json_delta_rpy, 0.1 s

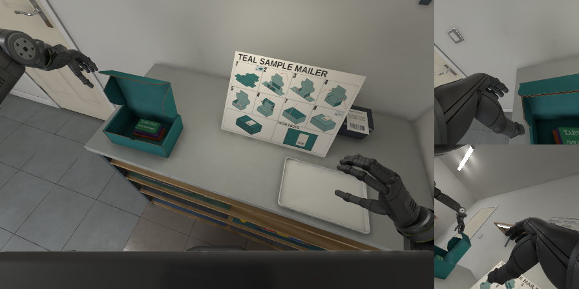R 266 -252 284, 61 67 -44, 34 28 90, 71, tips 12 -3 104, 18 80 105, 3 81 105, -11 81 102, -23 81 89. L 629 396 257, 9 -28 -96, -98 -18 -4, 63, tips 13 -1 105, 17 -77 105, 3 -77 105, -10 -77 102, -23 -79 90. Base. Head 0 57. Camera 122 1 647, 54 0 -84, 0 -100 0

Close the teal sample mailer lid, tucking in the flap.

{"left": {"position": {"x": -1.4, "y": -15.8, "z": 26.9}, "rotation": {"roll": -2.8, "pitch": -0.6, "yaw": -5.0}, "grip": 0.78}}
